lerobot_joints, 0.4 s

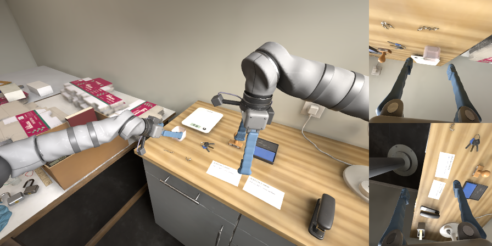R joints 99 36 -82 106 -124 126 -58, 483 -134 1089, 0 0 -100, 100 -9 0, 124. L joints 74 45 -82 98 -140 46 -158, 710 124 981, 68 -43 -59, 53 85 0, 99. Camera 108 7 1445, 82 7 -57, 8 -100 0
{"right_j1.pos": 98.8, "right_j2.pos": 36.2, "right_j3.pos": -81.6, "right_j4.pos": 105.9, "right_j5.pos": -123.6, "right_j6.pos": 125.9, "right_j7.pos": -57.8, "right_grip.pos": 100, "left_j1.pos": 74.4, "left_j2.pos": 44.6, "left_j3.pos": -82.2, "left_j4.pos": 97.8, "left_j5.pos": -139.8, "left_j6.pos": 45.6, "left_j7.pos": -158.3, "left_grip.pos": 80}

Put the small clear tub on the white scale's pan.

{"right_j1.pos": 97.8, "right_j2.pos": 36.0, "right_j3.pos": -80.2, "right_j4.pos": 105.9, "right_j5.pos": -125.2, "right_j6.pos": 127.4, "right_j7.pos": -46.5, "right_grip.pos": 100, "left_j1.pos": 72.2, "left_j2.pos": 39.6, "left_j3.pos": -82.1, "left_j4.pos": 91.7, "left_j5.pos": -144.1, "left_j6.pos": 44.7, "left_j7.pos": -155.2, "left_grip.pos": 71}
